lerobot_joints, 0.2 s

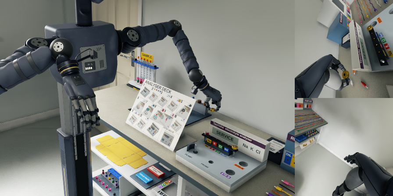R joints 68 61 -46 126 64 -95 53, 486 -257 459, 0 0 -100, 100 0 0, 96, tips 15 -12 123, 21 106 124, 4 106 125, -13 107 122, -28 104 102. L joints 38 99 -79 111 26 -47 77, 354 595 199, -15 26 -95, -88 -48 1, 12, tips 16 -28 124, 15 -64 125, 6 -45 63, -10 -43 56, -22 -41 51. Torso joints 918. Base. Camera 1268 -689 894, -69 61 -39, 65 76 3
{"right_j1.pos": 68.0, "right_j2.pos": 61.3, "right_j3.pos": -45.9, "right_j4.pos": 126.0, "right_j5.pos": 63.8, "right_j6.pos": -95.5, "right_j7.pos": 53.0, "right_grip.pos": 100, "right_thumb_x.pos": 14.9, "right_thumb_y.pos": -12.1, "right_thumb_z.pos": 123.0, "right_index_x.pos": 21.1, "right_index_y.pos": 105.6, "right_index_z.pos": 124.2, "right_middle_x.pos": 4.0, "right_middle_y.pos": 106.3, "right_middle_z.pos": 125.3, "right_ring_x.pos": -12.5, "right_ring_y.pos": 106.7, "right_ring_z.pos": 121.6, "right_little_x.pos": -28.2, "right_little_y.pos": 104.4, "right_little_z.pos": 102.2, "left_j1.pos": 37.5, "left_j2.pos": 98.6, "left_j3.pos": -78.8, "left_j4.pos": 111.0, "left_j5.pos": 25.9, "left_j6.pos": -46.5, "left_j7.pos": 77.3, "left_grip.pos": 12, "left_thumb_x.pos": 15.5, "left_thumb_y.pos": -28.0, "left_thumb_z.pos": 123.9, "left_index_x.pos": 15.1, "left_index_y.pos": -64.3, "left_index_z.pos": 125.1, "left_middle_x.pos": 6.5, "left_middle_y.pos": -44.8, "left_middle_z.pos": 62.8, "left_ring_x.pos": -10.0, "left_ring_y.pos": -43.0, "left_ring_z.pos": 55.9, "left_little_x.pos": -21.7, "left_little_y.pos": -41.4, "left_little_z.pos": 50.7, "t1.pos": 917.5, "forward.pos": 0.0, "left.pos": 0.0, "turn_left.pos": 0.0}

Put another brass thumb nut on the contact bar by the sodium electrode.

{"right_j1.pos": 68.0, "right_j2.pos": 61.4, "right_j3.pos": -45.9, "right_j4.pos": 126.0, "right_j5.pos": 63.8, "right_j6.pos": -95.4, "right_j7.pos": 53.0, "right_grip.pos": 100, "right_thumb_x.pos": 14.9, "right_thumb_y.pos": -12.0, "right_thumb_z.pos": 123.1, "right_index_x.pos": 21.1, "right_index_y.pos": 105.6, "right_index_z.pos": 124.2, "right_middle_x.pos": 3.9, "right_middle_y.pos": 106.3, "right_middle_z.pos": 125.3, "right_ring_x.pos": -12.6, "right_ring_y.pos": 106.7, "right_ring_z.pos": 121.6, "right_little_x.pos": -28.2, "right_little_y.pos": 104.3, "right_little_z.pos": 102.2, "left_j1.pos": 37.9, "left_j2.pos": 93.3, "left_j3.pos": -76.7, "left_j4.pos": 114.9, "left_j5.pos": 23.5, "left_j6.pos": -52.3, "left_j7.pos": 76.0, "left_grip.pos": 0, "left_thumb_x.pos": 16.8, "left_thumb_y.pos": -45.4, "left_thumb_z.pos": 118.9, "left_index_x.pos": 18.3, "left_index_y.pos": -47.3, "left_index_z.pos": 119.5, "left_middle_x.pos": 6.5, "left_middle_y.pos": -44.4, "left_middle_z.pos": 62.8, "left_ring_x.pos": -10.1, "left_ring_y.pos": -42.6, "left_ring_z.pos": 55.9, "left_little_x.pos": -21.3, "left_little_y.pos": -41.2, "left_little_z.pos": 50.8, "t1.pos": 917.5, "forward.pos": 0.1, "left.pos": 0.0, "turn_left.pos": 0.0}
